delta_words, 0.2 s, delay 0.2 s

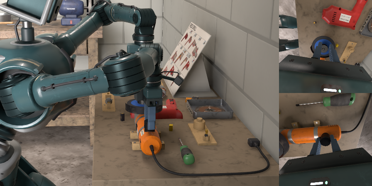R 35 472 1305, 1 100 1, 22 0 -98, 31. L 16 398 1550, -1 100 0, 100 1 6, 24. Base. Camera 1367, 0 28 96, 100 -1 0

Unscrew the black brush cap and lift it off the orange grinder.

R up 3 tipnear 1 ccw 39 close 31 L right 0 B500500500
